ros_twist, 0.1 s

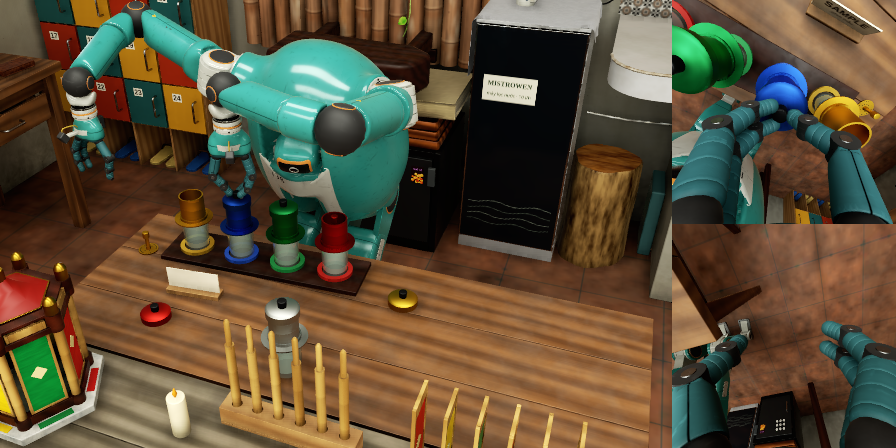R 309 -487 871, 1 0 -100, -11 -99 0, 78, tips 0 -48 146, 12 47 147, -12 47 147. L 344 -28 946, 0 -1 -100, 55 -83 1, 6, tips 0 11 145, 12 -14 146, -12 -11 147. Base. Camera 1423 823 1723, -74 -41 -54, -47 88 -2

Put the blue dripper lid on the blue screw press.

right_twist: {linear: {x: 0.000, y: 0.000, z: 0.000}, angular: {x: 0.00, y: 0.00, z: 0.00}}
right_gripper: {position: 0.078}
right_thumb: {thumb_x: 0.000, thumb_y: 0.000, thumb_z: 0.000}
right_index: {index_x: 0.000, index_y: 0.000, index_z: 0.000}
right_middle: {middle_x: 0.000, middle_y: 0.000, middle_z: 0.000}
left_twist: {linear: {x: 0.000, y: 0.000, z: 0.000}, angular: {x: 0.00, y: 0.00, z: 0.00}}
left_gripper: {position: 0.000}
left_thumb: {thumb_x: 0.000, thumb_y: 0.000, thumb_z: 0.000}
left_index: {index_x: 0.000, index_y: 0.000, index_z: 0.000}
left_middle: {middle_x: 0.000, middle_y: 0.000, middle_z: 0.000}
cmd_vel: {linear: {x: 0.000, y: 0.000}, angular: {z: 0.00}}
